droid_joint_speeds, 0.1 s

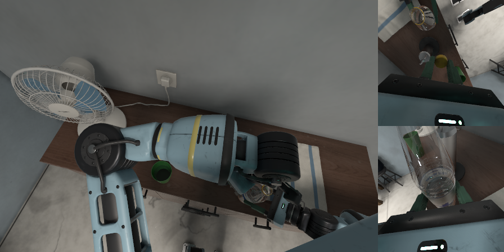R joints 97 46 -97 132 -152 28 -140, 393 6 75, 28 83 -47, 95 -32 1, 60. L joints 134 33 -80 118 -70 100 136, 391 109 250, 0 1 -100, -74 67 1, 31. Torso joints 386. Camera 270 248 745, 44 5 -89, 22 -97 6

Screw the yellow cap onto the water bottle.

[-0.01, 0.00, 0.00, 0.00, -0.01, 0.00, 0.00, 0.54, 0.03, -0.63, -0.02, -0.40, -0.06, -0.04, 0.11, 1.00, 0.002]
